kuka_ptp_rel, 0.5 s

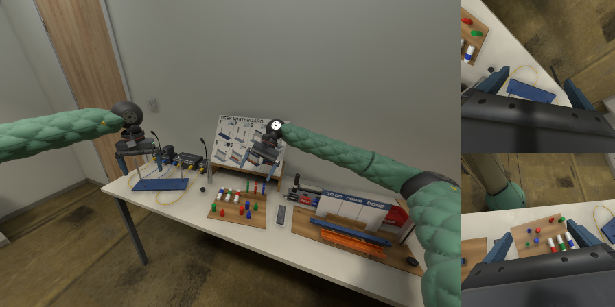R joints 76 60 -66 108 127 -91 82, 662 -248 222, -37 56 -74, 56 77 30, 110. L joints 100 47 -87 111 -80 97 -116, 716 186 261, 0 0 -100, 0 100 0, 110. Torso joints 583. Base. Camera 152 -23 574, 88 -21 -44, -23 -97 0

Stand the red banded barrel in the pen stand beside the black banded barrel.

R: PTP_REL {A1 7.85, A2 -6.69, A3 -8.08, A4 -1.82, A5 -0.22, A6 -1.85, A7 3.43}
L: PTP_REL {A1 -0.23, A2 0.06, A3 -0.13, A4 0.19, A5 -0.27, A6 -0.25, A7 0.08}
SET_torso({t1 4.4})
